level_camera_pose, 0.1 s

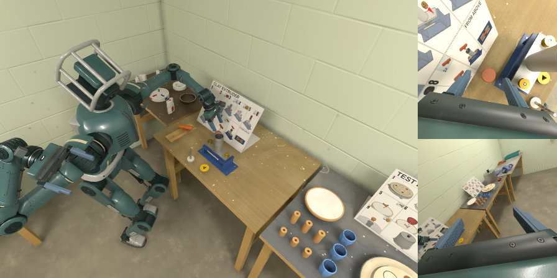R -388 571 424, 94 29 -20, -26 20 -94, 110. L 72 877 1025, 38 92 -13, -48 7 -87, 71. Base. Camera 1022, 2 70 72, 100 -2 0
R403643356594529480474520406110 L518719506538592487452507413071 B500500500

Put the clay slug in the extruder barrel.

L516723507540591485463501407071
